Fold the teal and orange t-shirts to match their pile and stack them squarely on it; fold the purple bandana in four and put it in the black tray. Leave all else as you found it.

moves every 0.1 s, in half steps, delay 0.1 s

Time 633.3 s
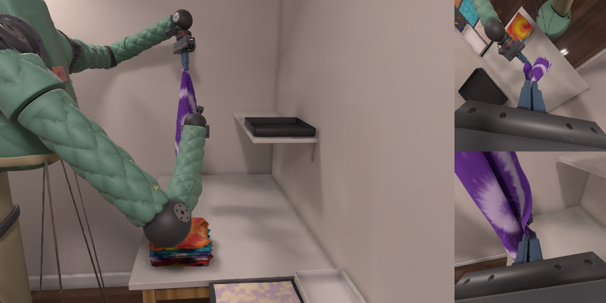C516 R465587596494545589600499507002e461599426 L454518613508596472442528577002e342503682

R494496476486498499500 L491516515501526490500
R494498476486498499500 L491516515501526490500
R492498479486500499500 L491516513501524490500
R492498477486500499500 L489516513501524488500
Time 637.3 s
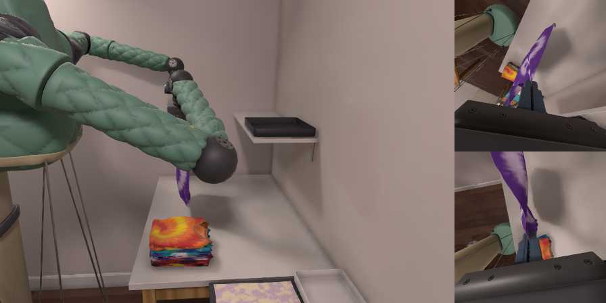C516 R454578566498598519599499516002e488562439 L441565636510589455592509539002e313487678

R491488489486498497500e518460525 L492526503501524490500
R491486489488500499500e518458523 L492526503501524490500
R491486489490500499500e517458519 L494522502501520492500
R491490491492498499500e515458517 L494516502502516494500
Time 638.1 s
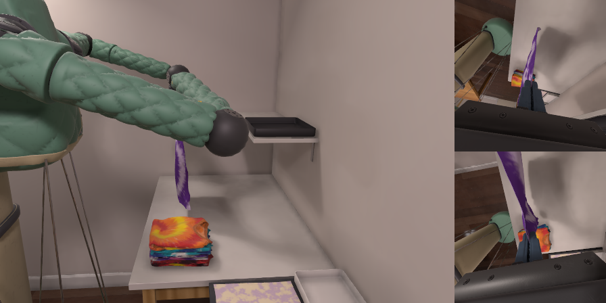C516 R452576563499600507599500517002e494547443 L440574637508588453599500516002e315489678

hold
hold
hold
hold
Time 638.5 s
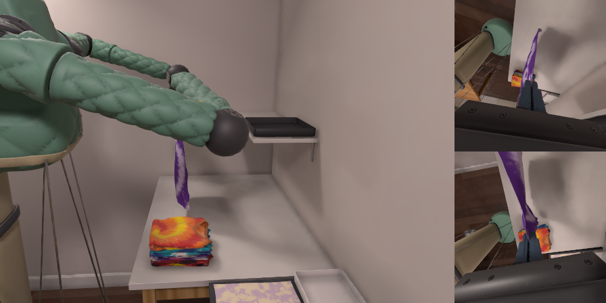C516 R452576563499600507599500517002e494547443 L440573637508588454599500517002e315489678

hold
hold
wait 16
R490496495e503488508 L490496497
R481496493e507476510 L480496496
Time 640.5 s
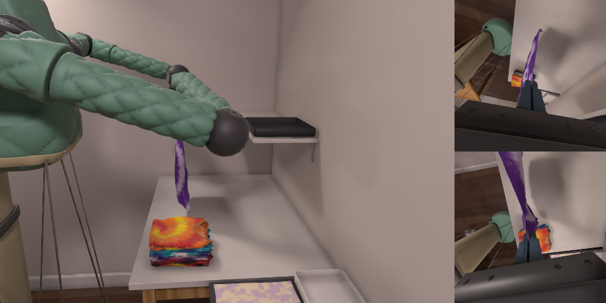C516 R452576563499600507599500517002e495546443 L439573637508588454599500517002e314488678

R471496492e509466511 L469496492
R461498491e505478514 L461498491
R453498490 L451498492
R447500488 L447498490
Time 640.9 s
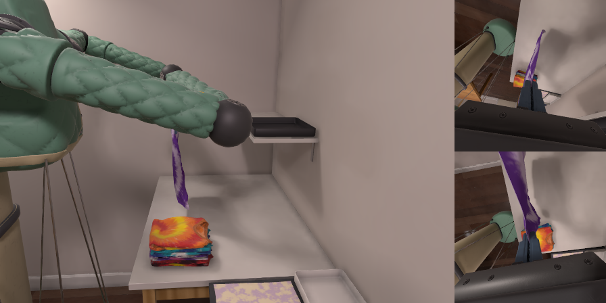C516 R444576562499600507599499517002e496542445 L432574636508588454599500517002e308483676

R445500488 L445498490
R445500488 L445500488
R449502488 L449502490
R451502488 L451500490
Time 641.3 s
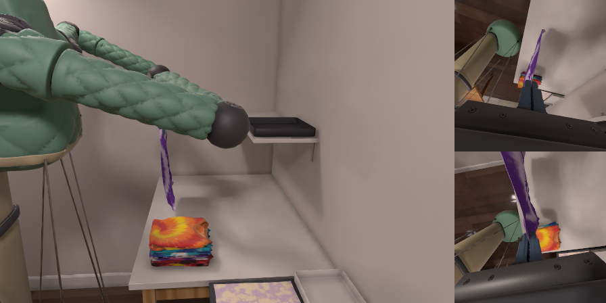C516 R433576560499600507599500517002e495544448 L420574634508588454599500517002e300475672

R451502490 L451502490
R451502490 L451502490
R453504490e500488524 L453502492
R453504490e506466526 L453504490
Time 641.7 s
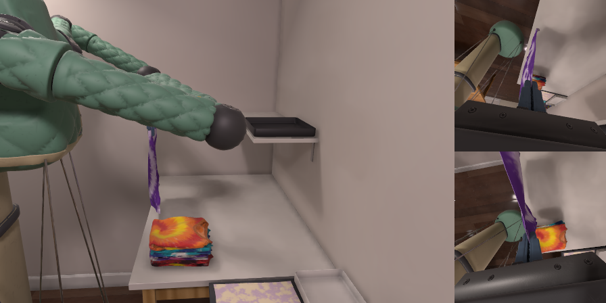C516 R423578558499600507599499517002e494544452 L410575633508588454599500517002e293469667

R455508489e502476526 L453508490
R455514489 L453512490
R453522490 L455520489
R453528490 L455528491
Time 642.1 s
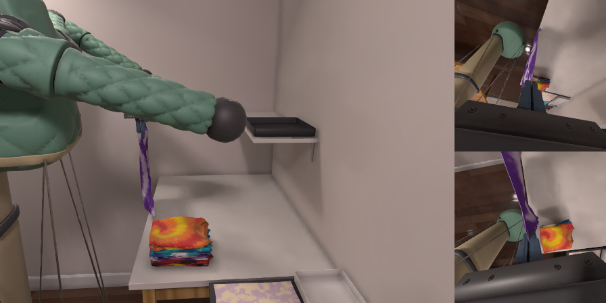C516 R413581556499600507599500517002e493543457 L401579631508588454599500517002e288464663

R457534491 L457534491
R461540491 L461538491
R469540492 L469540492
R475540494 L475542494
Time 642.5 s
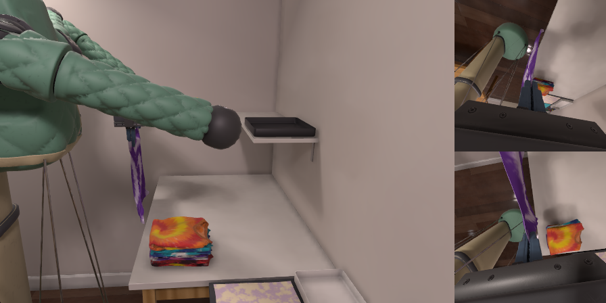C516 R405590555499600507599500516002e491549459 L393588630508588453599500517002e287463663

R482540495 L482542495
R488542495 L488540495
R490544495 L490540495
R490544495 L490542497
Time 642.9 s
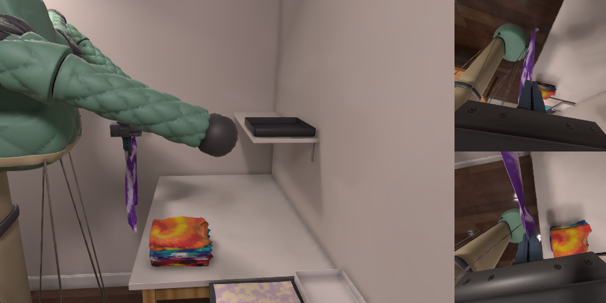C516 R403599555499600507599500517002e489554459 L390597629508588453599500516002e290465665

R492546497 L490546497
R494546496 L492546497
R494550496 L494550496
R494550496 L496550496
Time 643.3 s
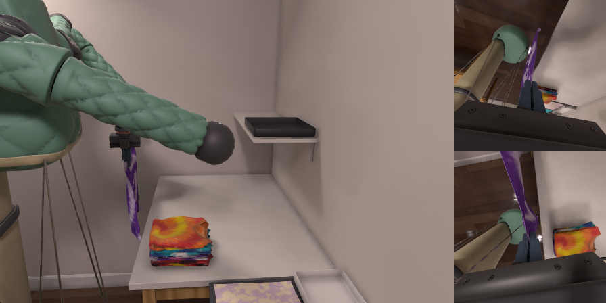C516 R401610554499600507599500517002e486559458 L389608629508588453599500517002e296470669

R496546496 L496544498
R496536496 L498536498
R498526496 L498526498
R498518498 L498518496
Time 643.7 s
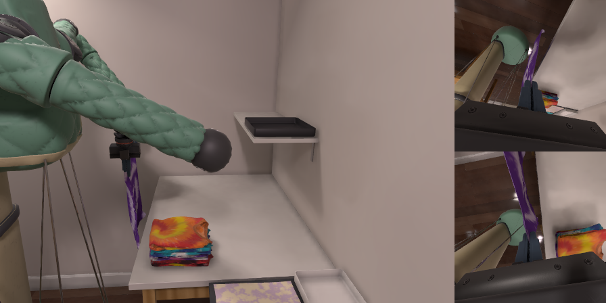C516 R401619554499600507599500517002e485563456 L388617629508588453599500516002e300475672

R498508498 L496508496
Le502514504
hold
hold
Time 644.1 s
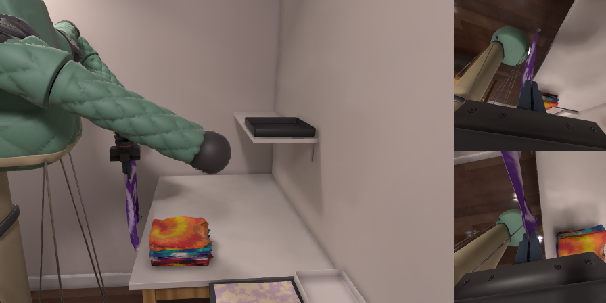C516 R401621554499600507599500517002e484564456 L388618629508588454599500517002e300476672

hold
R500506498 L500504498
R502514498500500498500 L502512498502500498500
R502524498 L504522498502500496500
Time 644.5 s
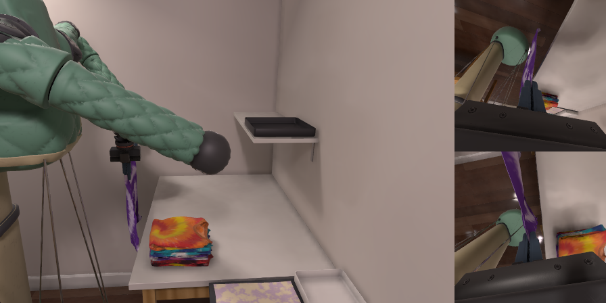C516 R401622554500600507599499516002e484564456 L388620629508588454599499517002e301477672

R504530498502500496500 L504530498
R508538499502500494500 L506538500500500496500
R510544499502500494500 L510544501502500494500
R512546499502500494500 L514546499501500492500
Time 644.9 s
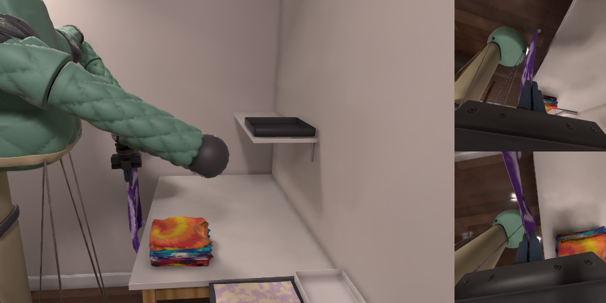C516 R403631555503600507599496516002e483567455 L390629630511588454599496516002e306482675

R514546499502500494500 L514546499502500494500
R518546501502500494500 L516546499502500494500
R518544501502498494500 L518546501502500494500
R522546500502498494500 L522544502502500494500
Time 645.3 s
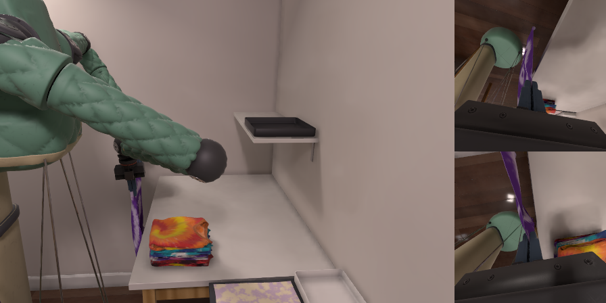C516 R407642555507599508598492517002e482570454 L394640630515588454598491516002e313490678

R524544502502500494500 L524542502504500496500
R528542504502500494500 L528540502504500496500
R528538502502500494500 L530538504502500494500
R532534502 L530534504
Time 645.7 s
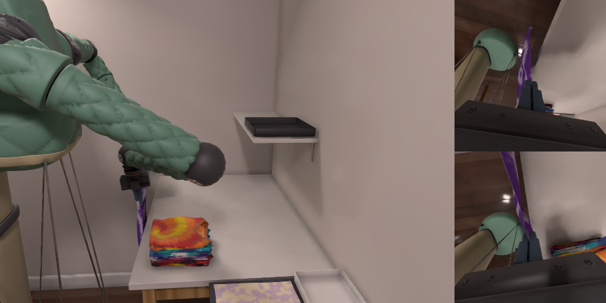C516 R413651556511599509598487517002e481571453 L400649631518588455598488516002e319499680

R532532504502500496500 L532532502502500496500
R535530505 L536530503502498496500
R539528505502500496500 L538528503
R542528505 L542526505502500498500
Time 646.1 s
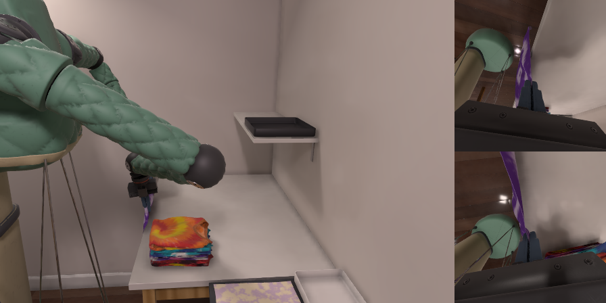C516 R421659558514599509597485517002e481572451 L408657633521587456598485517002e326506681

R544524505 L544524505502500496500
R546522504500500498500 L546522504
R549518506500500496500e506490506 L547518506502500498500
R547514506e506488506 L548512504
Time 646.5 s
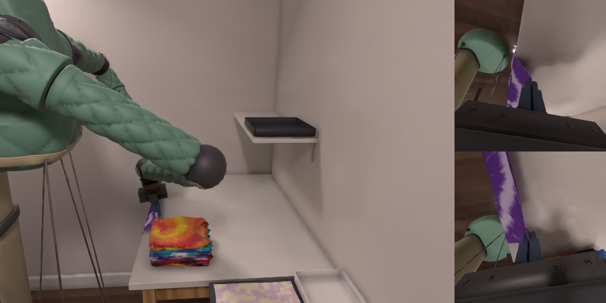C516 R432664559515598509597484516002e482571450 L419662634522587456597483516002e333514681

R547510506502500498500e506490502 L547510506
R548508504 L546508504500500498500
R546506504 L546506504
R547506506 L549504506
